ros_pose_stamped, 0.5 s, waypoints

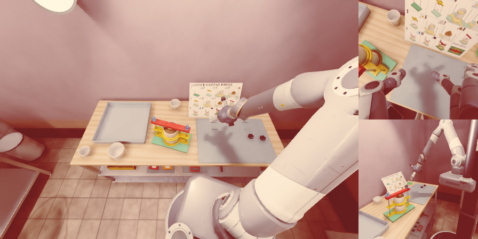R 565 111 270, 38 27 -88, 58 -81 0, 61, tips 0 -43 176, 30 118 163, 0 41 178, -30 124 157. Base. Head 19 55. Camera 8 180 981, 54 19 -82, 33 -94 0
pose: {position: {x: 0.5652, y: 0.1108, z: 0.2699}, orientation: {x: -0.924, y: -0.297, z: -0.229, w: 0.075}}
gripper: {position: 0.0613}
thumb: {thumb_x: 0.0000, thumb_y: -0.0433, thumb_z: 0.1759}
index: {index_x: 0.0303, index_y: 0.1183, index_z: 0.1626}
middle: {middle_x: 0.0000, middle_y: 0.0414, middle_z: 0.1780}
ring: {ring_x: -0.0303, ring_y: 0.1244, ring_z: 0.1569}
base: {forward: 0.0000, left: 0.0000, turn_left: 0.000}
head: {pan: 0.339, tilt: 0.966}

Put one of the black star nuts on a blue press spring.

pose: {position: {x: 0.6219, y: -0.0474, z: 0.1799}, orientation: {x: -0.851, y: -0.512, z: -0.100, w: 0.061}}
gripper: {position: 0.0614}
thumb: {thumb_x: 0.0000, thumb_y: -0.0435, thumb_z: 0.1758}
index: {index_x: 0.0303, index_y: 0.1243, index_z: 0.1566}
middle: {middle_x: 0.0000, middle_y: 0.0412, middle_z: 0.1779}
ring: {ring_x: -0.0303, ring_y: 0.1236, ring_z: 0.1578}
